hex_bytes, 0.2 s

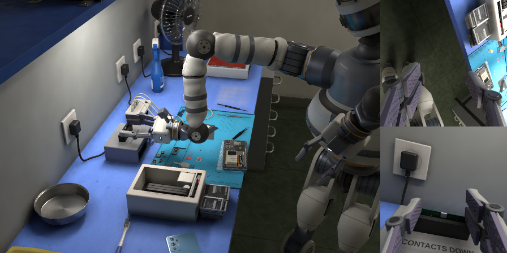R -205 714 1172, -98 2 22, 21 -21 95, 57. L 287 607 808, -38 88 28, -70 -47 54, 60. Camera 1576, 0 52 85, 100 1 0

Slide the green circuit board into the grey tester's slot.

8148068048008008009A58008008008008008007EF
